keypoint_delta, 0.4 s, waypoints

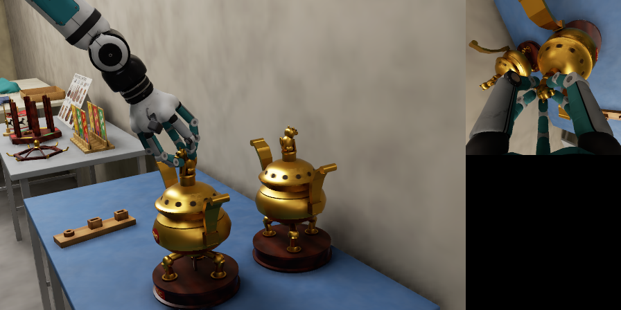R -117 280 993, 44 86 25, -69 14 71, 31, tips 0 -24 146, 21 -7 145, 13 19 146, -14 19 146, -21 -6 145. Base. Camera 587, -2 28 96, 100 6 0

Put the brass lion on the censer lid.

R496491498519496480480504520t500487501i514496502m508511501r492512501l485495501 B500500500
